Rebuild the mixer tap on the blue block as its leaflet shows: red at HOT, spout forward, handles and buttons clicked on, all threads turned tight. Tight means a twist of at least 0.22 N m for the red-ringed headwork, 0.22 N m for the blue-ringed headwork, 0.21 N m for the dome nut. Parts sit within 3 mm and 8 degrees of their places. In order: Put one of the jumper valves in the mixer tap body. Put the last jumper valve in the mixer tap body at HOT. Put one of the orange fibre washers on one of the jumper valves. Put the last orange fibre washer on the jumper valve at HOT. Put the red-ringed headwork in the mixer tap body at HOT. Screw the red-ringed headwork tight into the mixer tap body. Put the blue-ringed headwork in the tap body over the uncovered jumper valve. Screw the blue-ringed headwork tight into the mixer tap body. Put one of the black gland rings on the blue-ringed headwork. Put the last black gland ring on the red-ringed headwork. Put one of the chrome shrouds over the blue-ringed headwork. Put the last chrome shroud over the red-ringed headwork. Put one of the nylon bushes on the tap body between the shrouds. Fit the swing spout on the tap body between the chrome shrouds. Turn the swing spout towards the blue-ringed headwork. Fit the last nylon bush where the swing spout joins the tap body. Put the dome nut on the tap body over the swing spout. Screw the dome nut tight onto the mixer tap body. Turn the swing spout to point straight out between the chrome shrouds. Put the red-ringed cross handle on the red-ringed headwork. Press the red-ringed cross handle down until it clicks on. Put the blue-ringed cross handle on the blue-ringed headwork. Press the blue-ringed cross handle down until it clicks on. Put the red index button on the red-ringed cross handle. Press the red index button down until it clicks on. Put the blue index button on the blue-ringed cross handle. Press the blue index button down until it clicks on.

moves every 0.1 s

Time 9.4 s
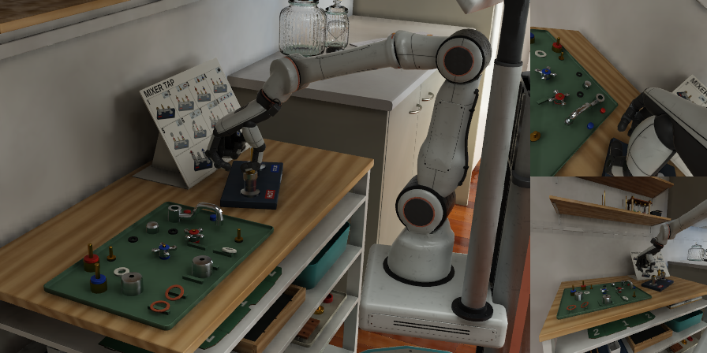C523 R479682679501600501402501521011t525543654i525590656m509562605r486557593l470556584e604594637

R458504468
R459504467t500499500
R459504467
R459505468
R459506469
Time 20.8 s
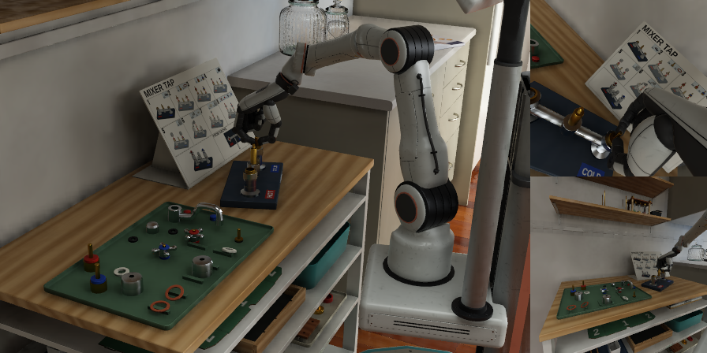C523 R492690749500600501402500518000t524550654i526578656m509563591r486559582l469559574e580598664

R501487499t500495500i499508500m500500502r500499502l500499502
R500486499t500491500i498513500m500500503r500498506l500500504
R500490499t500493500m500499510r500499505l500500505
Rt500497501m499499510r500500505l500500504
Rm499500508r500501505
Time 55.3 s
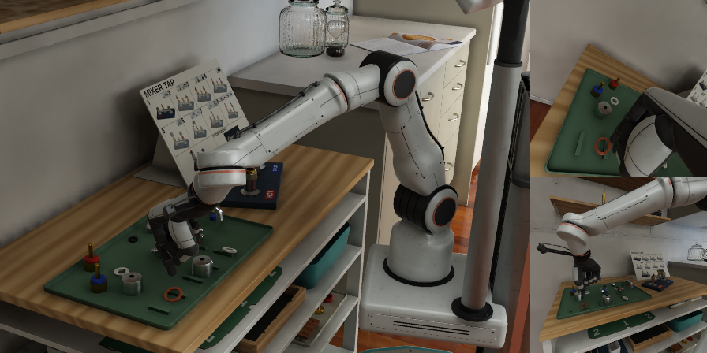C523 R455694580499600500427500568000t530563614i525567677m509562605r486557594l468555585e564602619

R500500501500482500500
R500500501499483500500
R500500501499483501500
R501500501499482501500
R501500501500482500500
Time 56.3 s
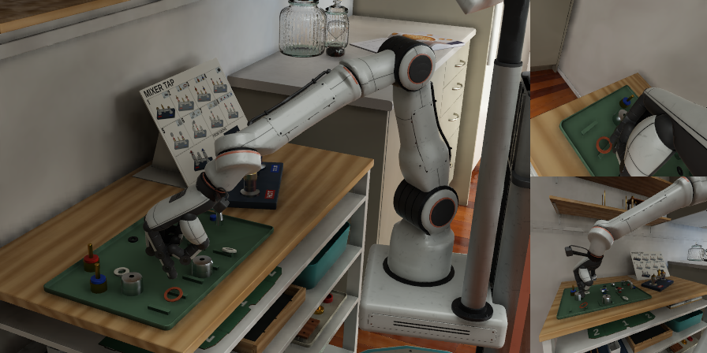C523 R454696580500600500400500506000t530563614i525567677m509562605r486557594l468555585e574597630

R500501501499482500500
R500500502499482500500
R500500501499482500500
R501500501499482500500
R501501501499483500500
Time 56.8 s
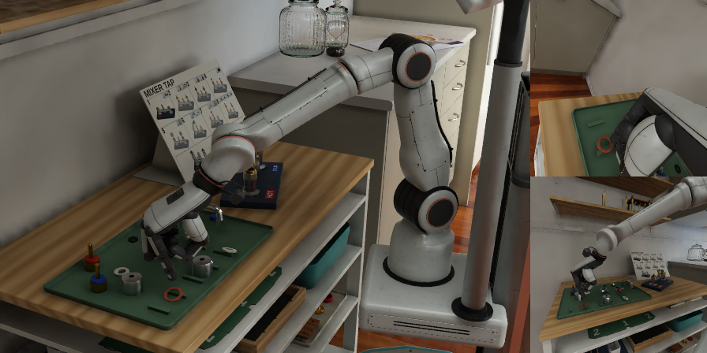C523 R454697580499600500404500472000t530563614i525567677m509562605r486557594l468555585e574597632

R500501502499482500500
R500501501499482500500
R501500501499482499500
R501500501499482499500
R501501500499482500500
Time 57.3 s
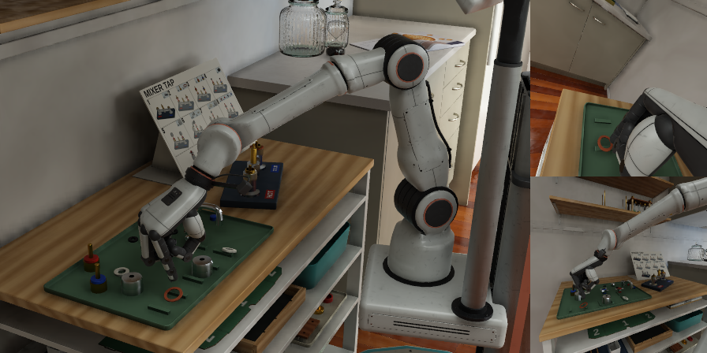C523 R454697580499600501419500441000t530563614i525567677m509562605r486557594l468555585e571597633

R501501500499482500500
R501501501499483499500
R500505501499488499500
R500507500499493499500
R501505501
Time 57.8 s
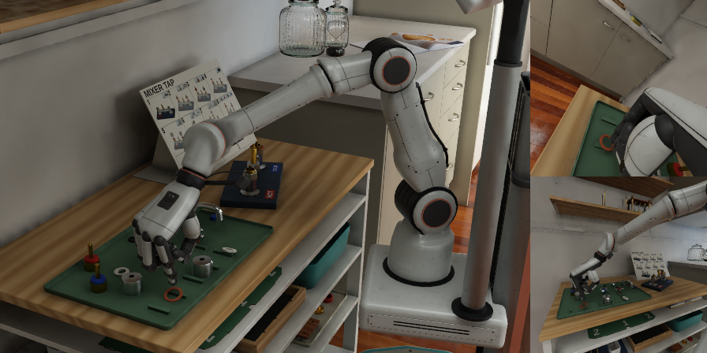C523 R454700580500600501437500422000t530563614i525567677m509562605r486557594l468555585e565599633

hold
hold
hold
R498507498
R495514496
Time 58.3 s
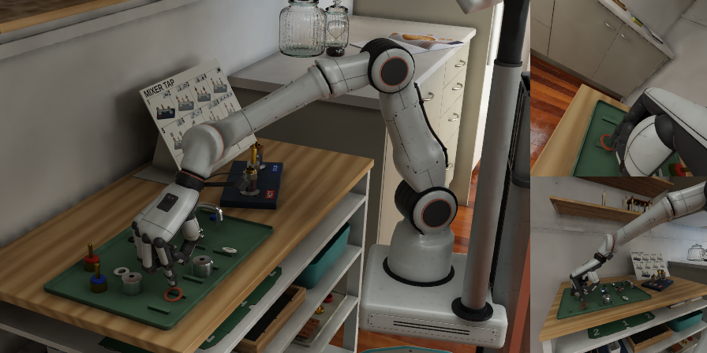C523 R453702580500600500437500422000t530563614i525567677m509562605r486557594l468555585e563600633

R496516498
R498512501
R496506504
R491502506
R489501507i499502501
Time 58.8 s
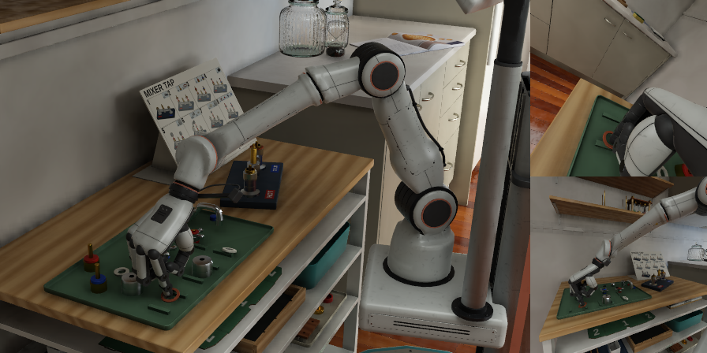C523 R450707580500600500437500422000t530562614i525566676m509562605r486557594l468555585e559602632

R488501507
R488501508i499504501
R487501509
R488501508
R488501508i499505502
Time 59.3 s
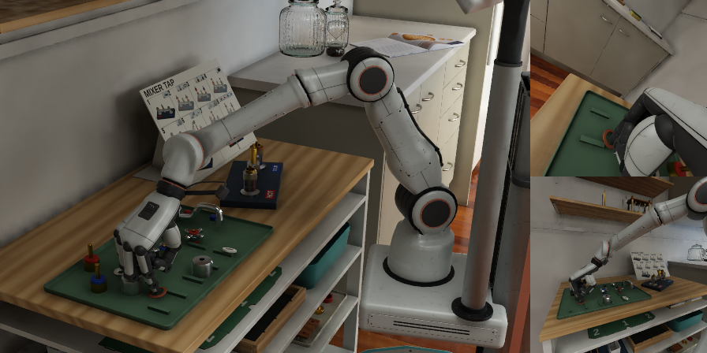C523 R443707583500600500437500422000t530562614i525566676m509562605r486557594l468555585e553604633

R488501508500500501500
R490501507
R495496505i499503501
R498490502
R500482500i500499500
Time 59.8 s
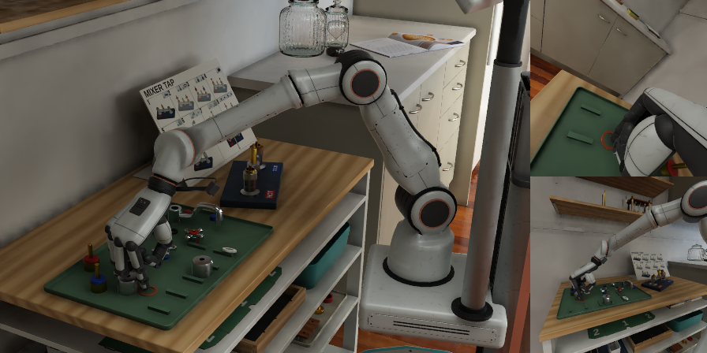C523 R438706586500600500437500422000t530562614i524570678m509562605r486557594l468555585e551606633

R501477500
R502478501
R501483501i500499500
R501491501
hold
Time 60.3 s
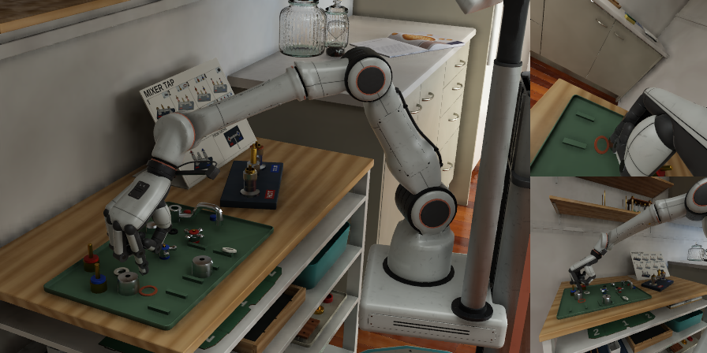C523 R438697586500600500437500422000t530562614i524567677m509562605r486557594l468555585e553604634

hold
hold
Rt500501503i499506502
Rt499498524i497525506
Rt495475553i496548506
Rt492435557i498561501l501500500
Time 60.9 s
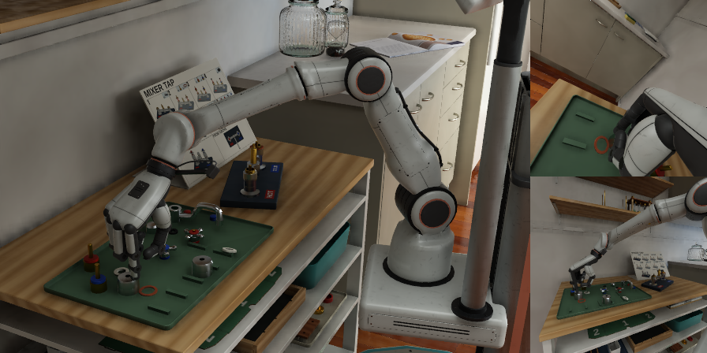C523 R438697586500600500437500422009t527551655i521601683m509562605r486557594l469555585e553604634

Rt493430535i499554495
Rt497448508i501537493
Rt499478498
Rt499492498i500511497l501501500
Rt500498499
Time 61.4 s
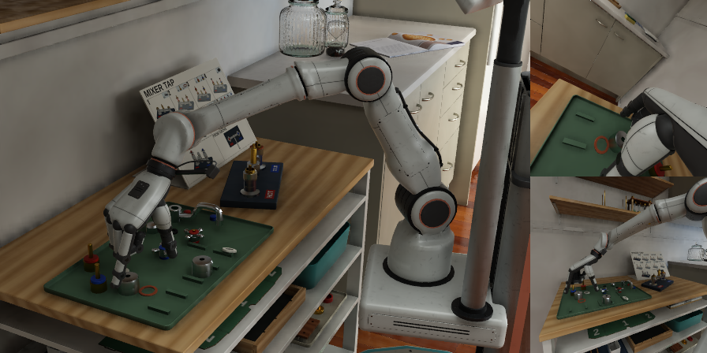C523 R438697586500600500437500422096t521485675i522644678m509562605r486557594l469555585e553604634

Rt500499500
R501497500t500505501i500495501
R501492500t500511501i500488501
R501490501500503500500t500516501i500488500
R502491501500510500500t500513500i500492499
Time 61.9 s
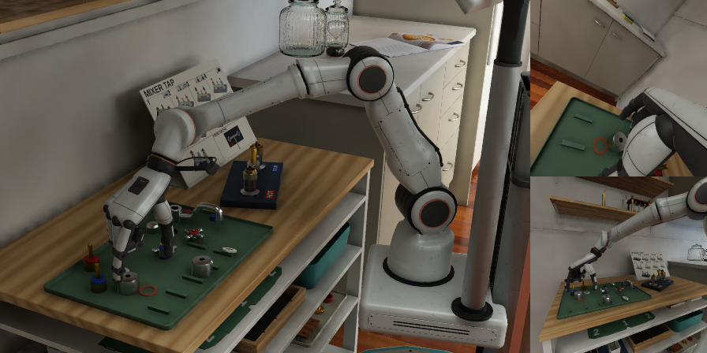C523 R438694586500600500434500425077t522499677i522633678m509562605r486557594l470556585e554604634

R502495500500516500500t500512500i500492499
R502497500500518500500t500513500i500488500
R503499500500518500500t500514500i500487500
R503500500501517501500t500512500i500487499
R502500500501518501500t500509497i500487492
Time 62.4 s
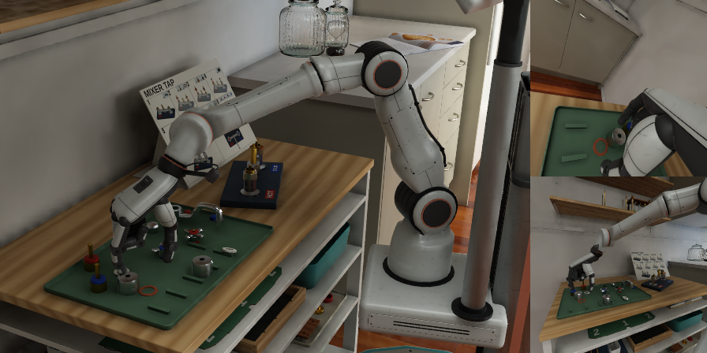C523 R439694585500600499413500451049t521518676i522615677m509562605r486557594l470556585e561601633

R502501500501518501500t500509491i500488485
R502501500501517501500t501510484i502489481
R503501500500517500500i501497491
R502501501500518500500t500503491i501497494
R502502501501518500500t501507494i501495498
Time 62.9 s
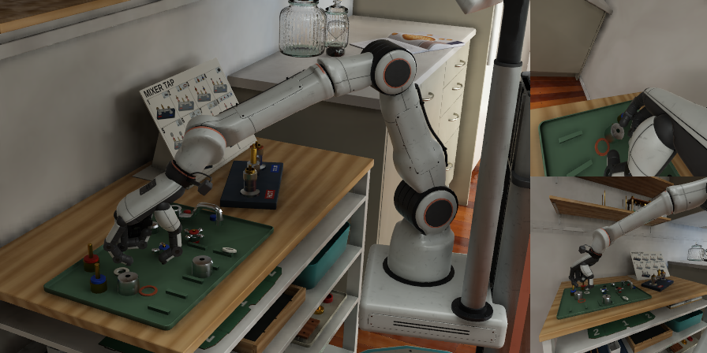C523 R439695585500600499402500482030t522530659i523601658m509562605r486557594l470556585e564600631

R502501500501518500500t501503496i501498497
R502501500501518500500t501502497i500500499
R501501500501518500500t501499498
R501502501501518500500t500500499
R502502501501518500500t500500499
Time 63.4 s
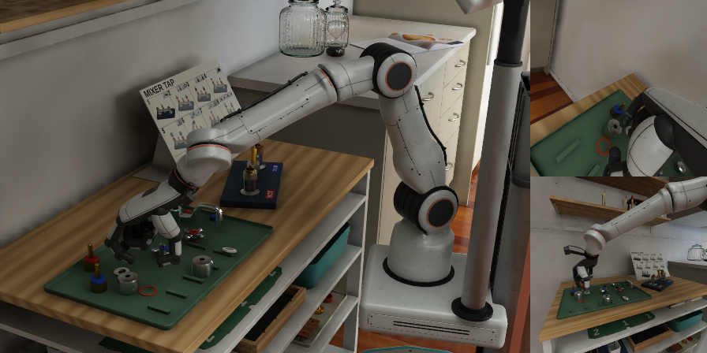C523 R440696585500600498401500516026t524533655i523600656m509562605r486557594l470556585e564600627

R501501501501518500500
R501501500501517500500
R501502500501518500500
R502502500501518500500
R502501500501518500500
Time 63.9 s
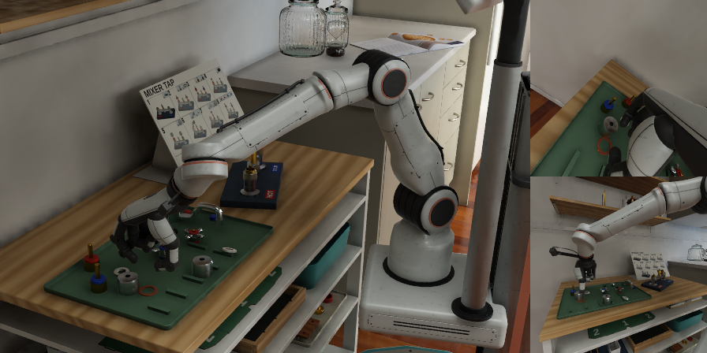C523 R440697585499600499412499548026t524533654i523600656m509562605r486557594l470556585e560603623

R502501500501518499500
R501502501500518499500
R501503501500517499500
R502502500501517499500
R502501500501518500500
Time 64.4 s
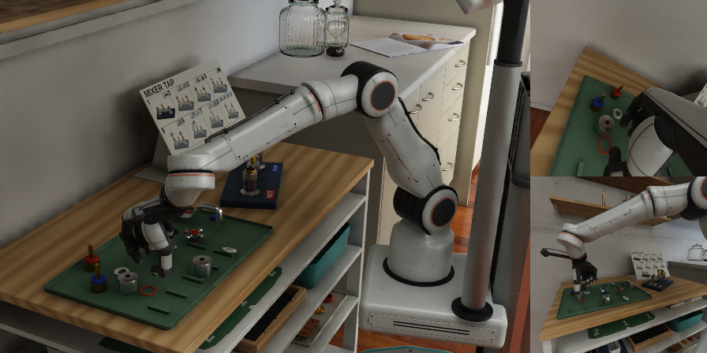C523 R440698584499600499434500575026t524533654i523600656m509562605r486557594l470556585e553608617

R502502500500518500500
R501502500500518499500
R501502500500517499500
R501502500500517499500
R502502501500517499500
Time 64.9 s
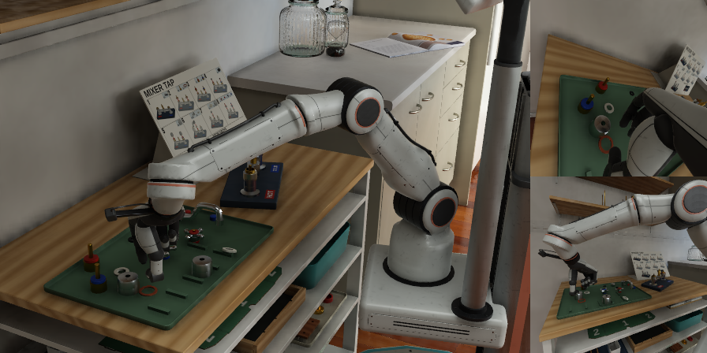C523 R440699585499600499462500593026t524533654i523600656m509562605r486557594l470556585e546615611

R502502500500518500500
R501502501501518500500
R501502500500518499500
R501502501500517499500
R501502501500517499500
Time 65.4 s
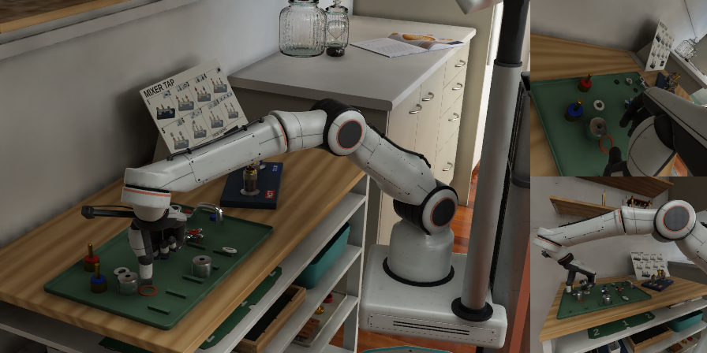C523 R441701585499600500496500600026t524533654i523600656m509562605r486557594l470556585e537625606

R501503501500517500500
R500504501500516500500
R501506501500511499500
R501507501500505499500
R501504501
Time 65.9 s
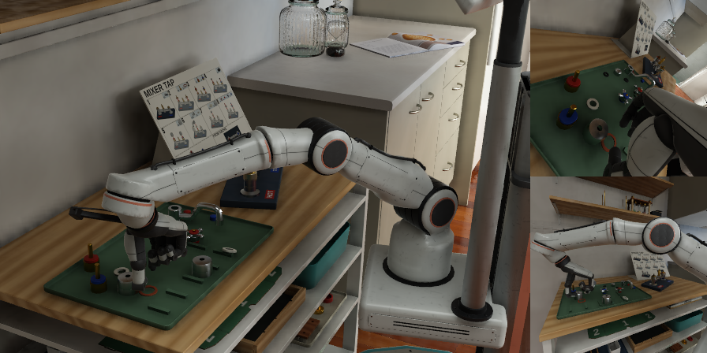C523 R441704585499600500516500599026t524533654i523600656m509562605r486557594l470556585e530634604

hold
R501499501500500500500
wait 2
R501490501
R501481501
R501472501
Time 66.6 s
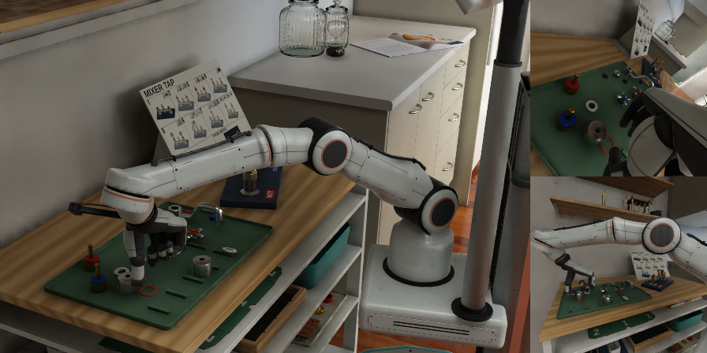C523 R441700585499600500516500599026t524533654i523600656m509562605r486557594l470556585e530634604

R501467500
R502466500
R502470501
R501475501
R501481501
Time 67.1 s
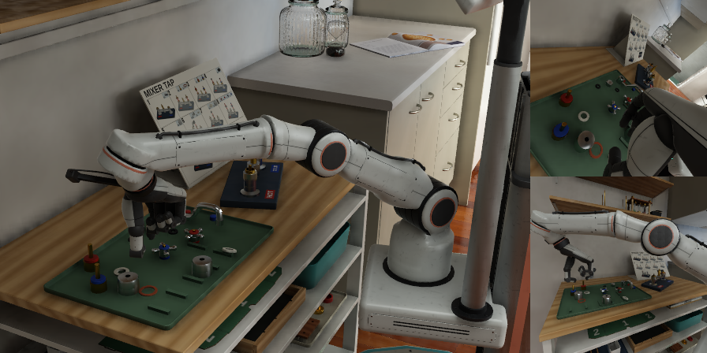C523 R441684585499600500516500599026t524533654i523600656m509562605r486557594l470556585e529636603

R501491501
hold
R502500501
hold
hold
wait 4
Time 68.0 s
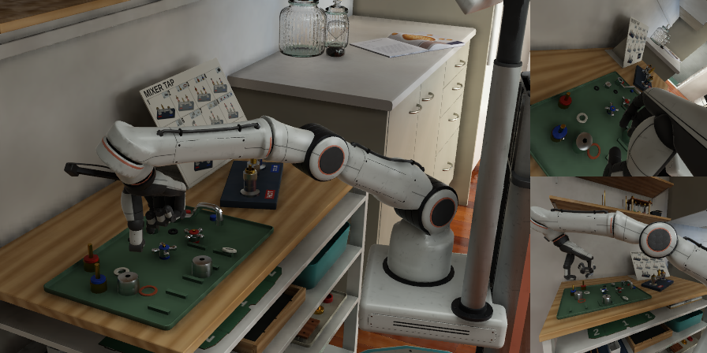C523 R441682585499600501516499599026t524533654i523600656m509562605r486557594l470556585e528637603

R502497502500498500500t500503500i500499500
R502496502500494500500t500506499i500496499m500500498r500501498l501500498
R502502502500490500500t500503500i500499500m500501500r500500499l501500500
R501512501500488501500t501505499i501496499m500500498r500500497l501500498
R501518501499486501500t500498501i500500501m500500502r500500501l500500501
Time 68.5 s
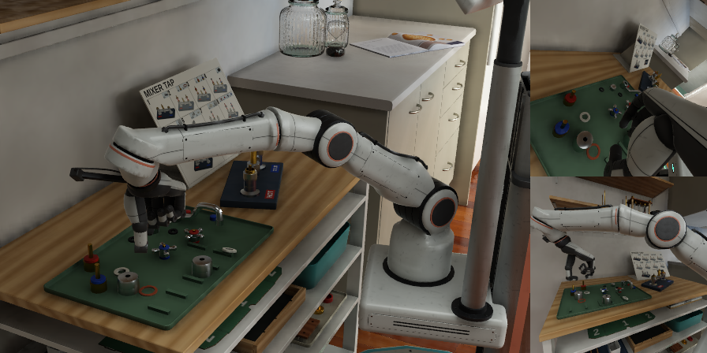C523 R441684585500600501503499600021t524537654i524598656m509562604r486557593l470556584e534629605

R501519501499484501500
R501519501499483501500
R501519501500483501500
R502520501500483501500
R502521501500482501500
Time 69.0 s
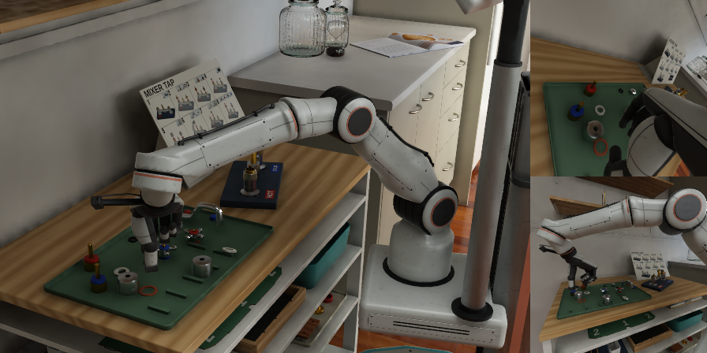C523 R441695585500600500472500596023t524535655i524598657m509562606r486557594l469556585e543618609

R501520500499485501500
R501520500499489501500
R501515501500493501500
hold
hold
